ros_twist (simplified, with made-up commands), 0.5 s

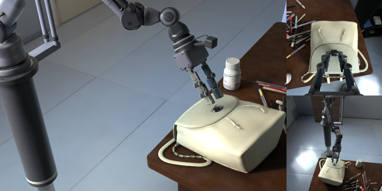R 621 145 129, 59 -14 -79, -23 -97 -1, 26. Camera 976 -699 750, -47 68 -56, 85 53 -7

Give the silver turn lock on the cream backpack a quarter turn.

twist: {linear: {x: 0.019, y: -0.005, z: -0.025}, angular: {x: 0.00, y: 0.00, z: 0.00}}
gripper: {position: 0.026}
